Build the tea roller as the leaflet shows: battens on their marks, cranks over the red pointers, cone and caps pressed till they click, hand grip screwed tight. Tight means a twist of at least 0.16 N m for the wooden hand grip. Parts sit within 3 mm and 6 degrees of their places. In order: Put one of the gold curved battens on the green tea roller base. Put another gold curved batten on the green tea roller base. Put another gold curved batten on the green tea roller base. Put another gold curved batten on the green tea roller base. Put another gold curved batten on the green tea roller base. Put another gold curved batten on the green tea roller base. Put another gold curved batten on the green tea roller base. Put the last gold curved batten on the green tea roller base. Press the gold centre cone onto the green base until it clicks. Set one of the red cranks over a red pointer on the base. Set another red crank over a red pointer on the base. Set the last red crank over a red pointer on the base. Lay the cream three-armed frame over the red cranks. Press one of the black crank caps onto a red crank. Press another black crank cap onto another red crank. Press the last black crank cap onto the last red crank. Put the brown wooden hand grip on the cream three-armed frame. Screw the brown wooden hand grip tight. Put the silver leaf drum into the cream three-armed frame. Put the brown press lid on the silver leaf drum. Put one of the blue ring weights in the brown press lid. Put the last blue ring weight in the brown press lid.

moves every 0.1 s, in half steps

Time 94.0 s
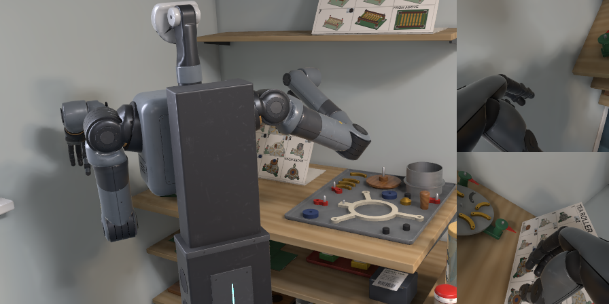C517 R548629727500600500442500582022t517527624i525566625m506566625r487540567e583617630 L378630656500600501534501406096t517513622i529394623m506393625r482393621e414654591

R601494509500558500500
R600498512502558499500
R602504515501558497500
R601512518499558498500
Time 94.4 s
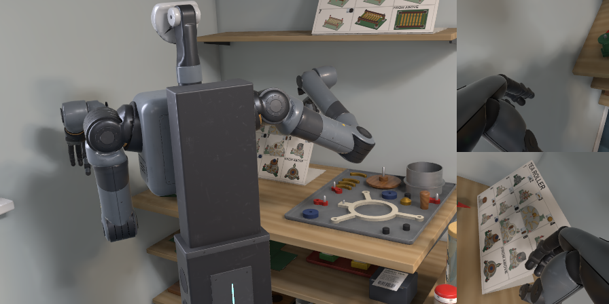C517 R571628729500600500483500599022t517527624i525566625m506566625r487540567e585618625 L378630656500600501534501406096t517513622i529394623m506393625r482393621e414654591

R600516520499558498500
R601524522499556498500
R600532525502556499500
R597544527502554499500
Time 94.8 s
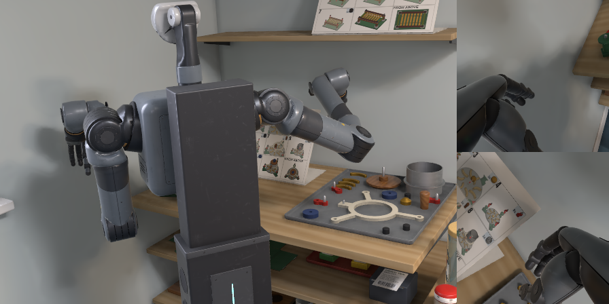C517 R593633734500600500526500596022t517527624i525566625m506566625r487540567e584618626 L378630656499600501534501406096t517513622i529394623m506393625r482393621e414654591

R591554528499550498500
R582564528499544498500
R574574525501540497500
R563586522501532497500
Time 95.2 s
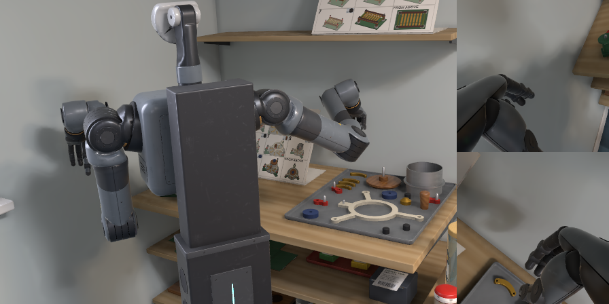C517 R612646739499600500558500582022t517527624i525566625m506566625r487540567e582619632 L378630656499600501534501406096t517513622i529394623m506393625r482393621e414654591

R550594519501524497500e481514525
R537598515499518498500e481514523
R523594511500510500500
R513580507502504499500
